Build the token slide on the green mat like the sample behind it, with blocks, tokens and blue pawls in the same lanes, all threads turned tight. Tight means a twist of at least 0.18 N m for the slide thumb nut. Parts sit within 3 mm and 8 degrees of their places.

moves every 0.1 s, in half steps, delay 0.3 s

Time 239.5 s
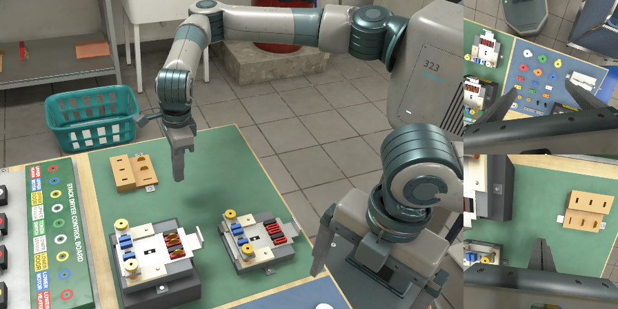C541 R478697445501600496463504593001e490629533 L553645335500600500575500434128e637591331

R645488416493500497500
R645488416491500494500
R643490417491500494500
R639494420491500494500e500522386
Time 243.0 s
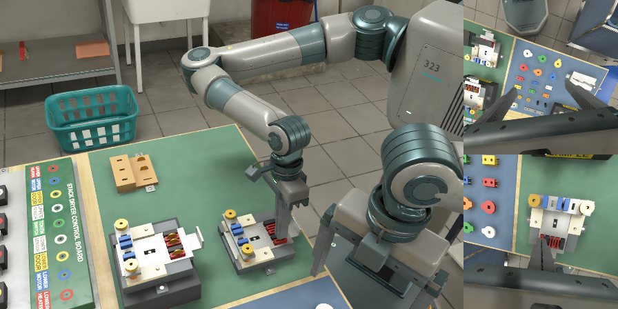C541 R539704409506599484464517592001e489643491 L553645335500600500575500434128e637591331

R500502504507500503500
R501502503517500507500
R503498499524500510500
R506498496528500511500
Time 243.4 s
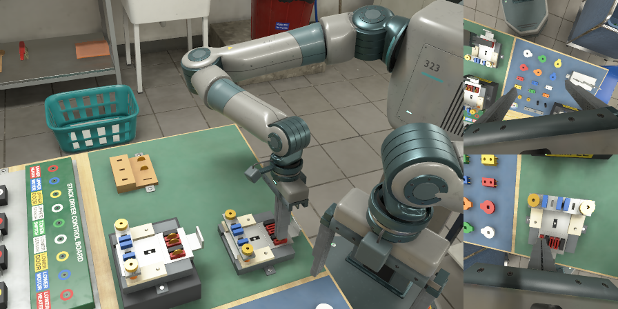C541 R539704409506598484464517592001e490643491 L553645335500600500575500434128e637591331

R505502498520500508500
R503504497
R502508501504500501500
R502510501
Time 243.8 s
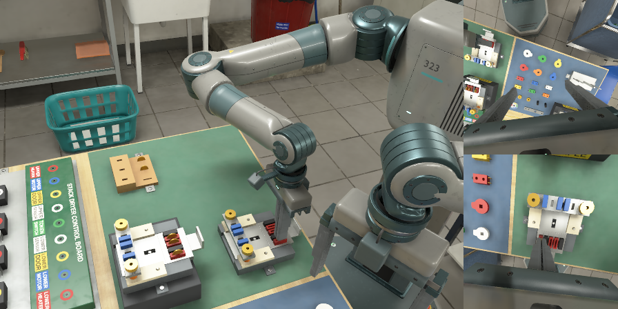C541 R539705409502600495463506593001e491642483 L553645335500600500575500434128e637591331

hold
hold
hold
hold
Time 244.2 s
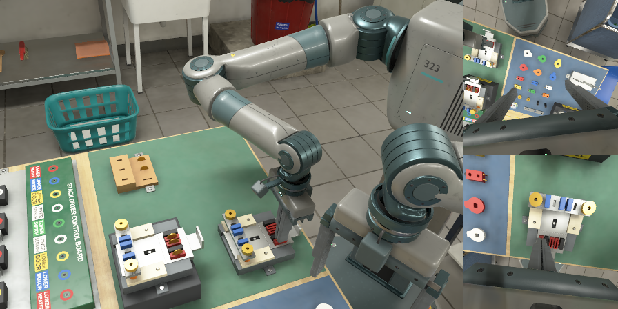C541 R539706409500600500463500593001e492642479 L553645335500600500575500434128e637591331

R502500501500500500510
R502500501500500500506
R502498501
R501476503
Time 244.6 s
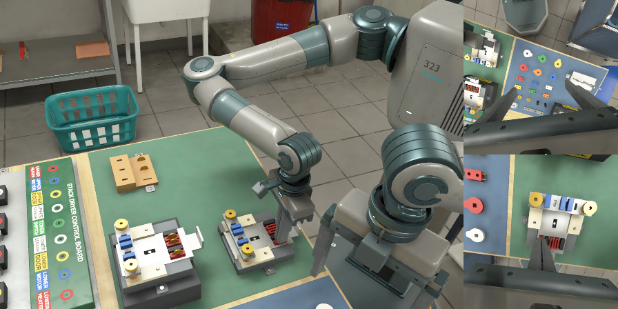C541 R539706409500600500463500593001e492642479 L553645335500600500575500434128e637591331

R498448506
R469430524e484452530
R436430548
R400454574
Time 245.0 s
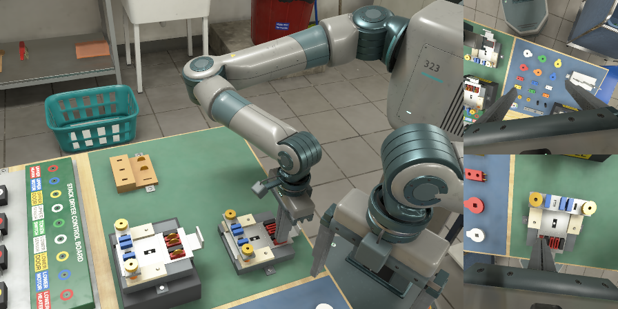C541 R539705409500600500463500593003e492642479 L553645335500600500575500434128e637591331

R378478589
R367498596
R365504597
R365506597
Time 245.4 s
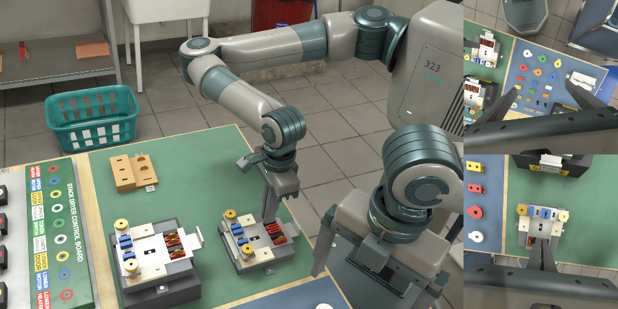C541 R528695417500600500463500593004e488635488 L553645335500600500575500434128e637591331

R367504598e511480625
R367504598e515480614
R367506598e518478602
R365506597
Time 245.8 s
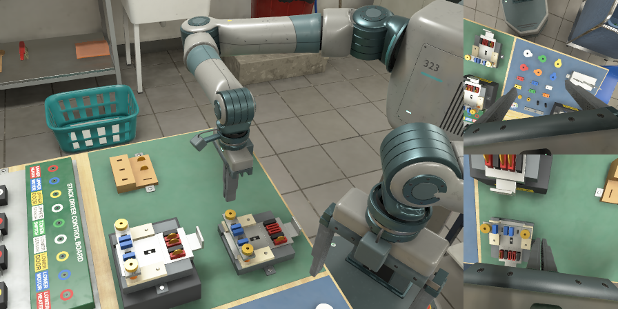C541 R505696432501600500463501593004e487632513 L553645335500600500575500434128e637591331

R365506597
R367504598
R370506595
R382510587
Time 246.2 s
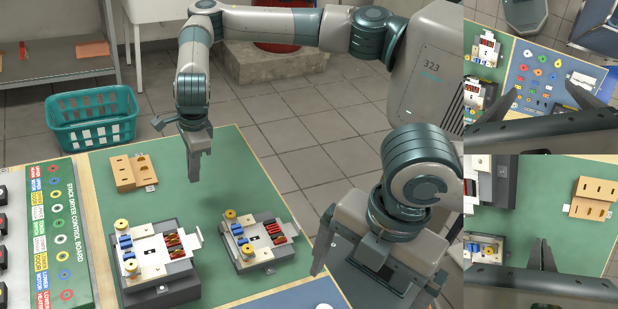C541 R482697448501600500463501593004e490628532 L553645335500600500575500434128e637591331

R394516576
R421524559
R445528541
R472526521
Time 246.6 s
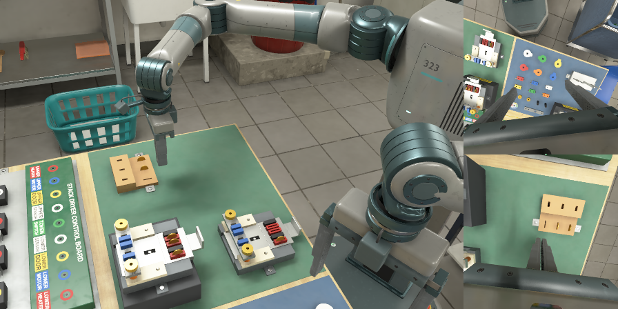C541 R461699464501600500463501593004e493627542 L553645335500600500575500434128e637591331

R488520508
hold
R502504501
hold
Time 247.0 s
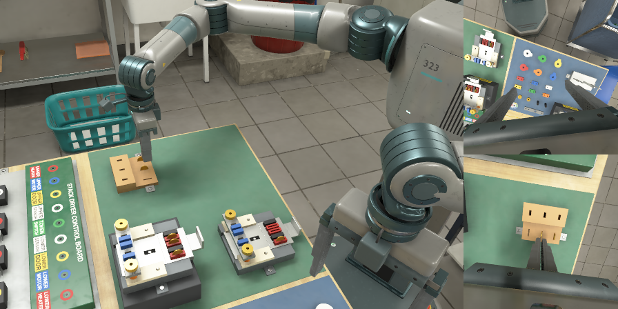C541 R451704471501600500463500593004e494628544 L553645335500600500575500434128e637591331

hold
hold
hold
hold
R504496500
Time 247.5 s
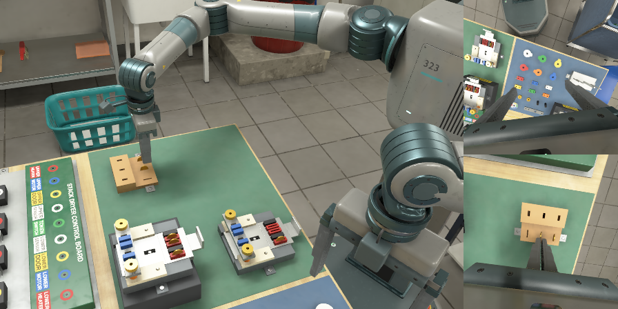C541 R451705471500600500463500593004e494628544 L553645335500600500575500434128e637591331

hold
hold
R503496499
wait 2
R496510494500500500507
R488524491
R488534491
R493534495
R501524498
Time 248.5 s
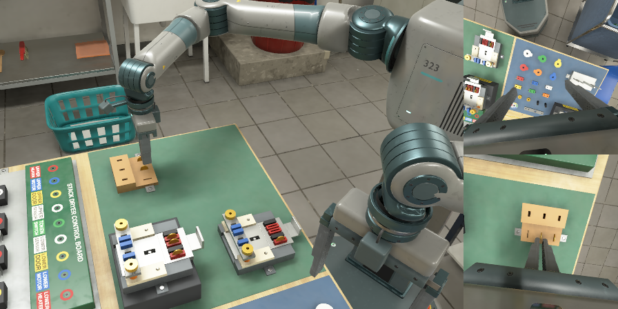C541 R451705470500600500463500593008e494628544 L553645335500600500575500434128e637591331

hold
hold
R502496501
hold
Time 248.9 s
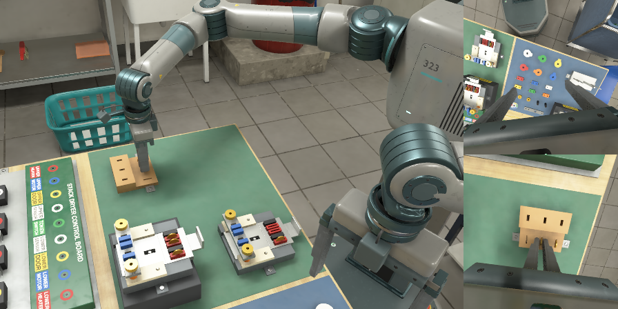C541 R449711469501600500463500593011e493631541 L553645335500600500575500434128e637591331

hold
hold
R503496499499500502489
hold
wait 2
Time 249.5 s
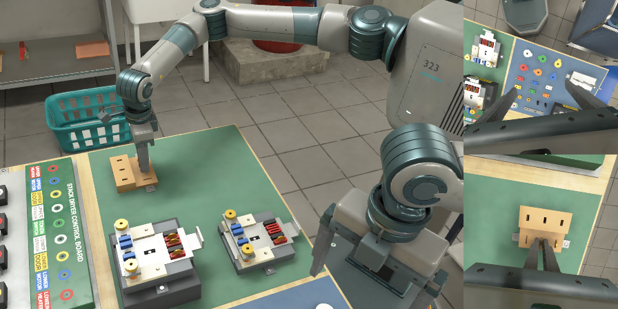C541 R449711469500600500463500593011e493631541 L553645335500600500575500434128e637591331

R504494500
R505472498e496488494
R513450494
R543440474498500499500
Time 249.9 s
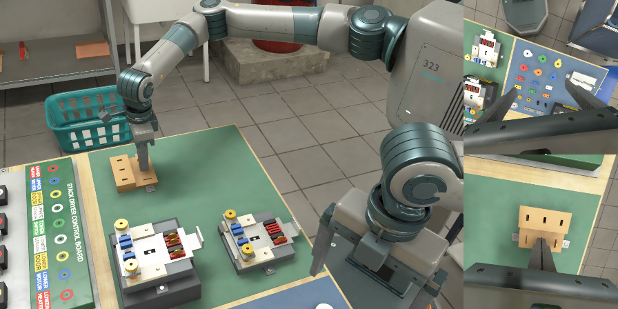C541 R449711469500600500463500593001e493631542 L553645335500600500575500433128e637591331

R580446454496500499500
R612462435494500498500
R629474424493500495500
R636484418493500495500
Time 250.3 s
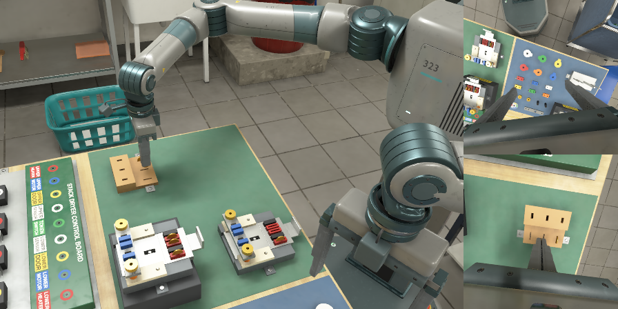C541 R452705467500600499463500593001e493628542 L553645335500600500575500434128e637591331

R638488417493500495500
R638488417493500495500e485508455
R638488417493500495500
R638488417491500496500
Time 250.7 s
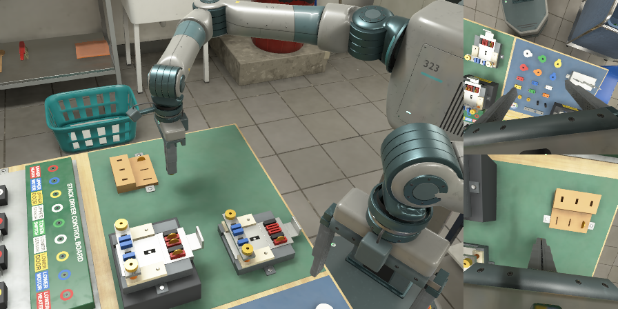C541 R473700455501600496463504593001e493628541 L553645335500600500575500434128e637591331

R639488415491500496500
R638488417491500496500
R638488417493500495500e483520401
R638490419493500495500e486518393
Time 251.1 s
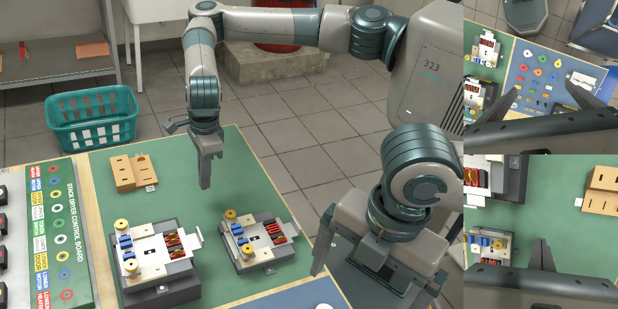C541 R495699441503600492463509593001e490630533 L553645335500600500575500434128e637591331

R633492419493500495500
R623498428493500497500
R606506439
R579516454494500498500
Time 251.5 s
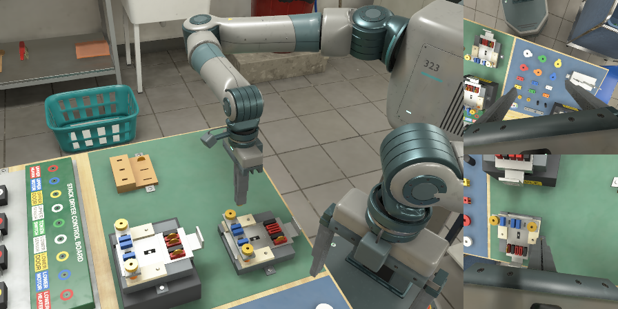C541 R518697427504599488464513592001e488633518 L553645335500600500575500434128e637591331

R555524470
R530524484
R516520493
R505512498
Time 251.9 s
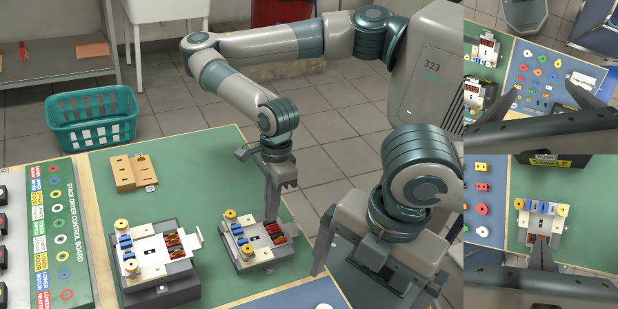C541 R534699417505599485464516592001e488637501 L553645335500600500575500434128e637591331

R504508501
R502502501
hold
hold
